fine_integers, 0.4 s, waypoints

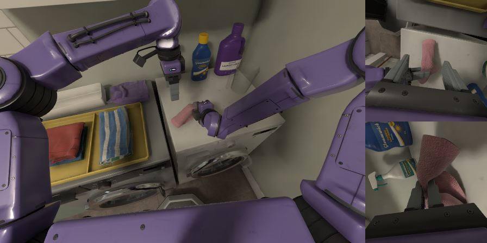R 527 -109 100, 86 17 -47, -46 -9 -88, 13. L 496 -1 232, -7 -1 -100, 98 19 -7, 71. Base. Head -5 55. Camera 122 -7 561, 57 -5 -82, -9 -100 0
52701,-10946,10034,-16747,13808,-8203,1346,49588,-123,23201,-19679,-23893,809,7087,0,0,0,-896,9591

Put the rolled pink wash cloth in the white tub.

52807,-10983,10876,-15800,13115,-8936,1165,49578,-123,23195,-19686,-23899,810,7088,6,-1,6,-905,9586
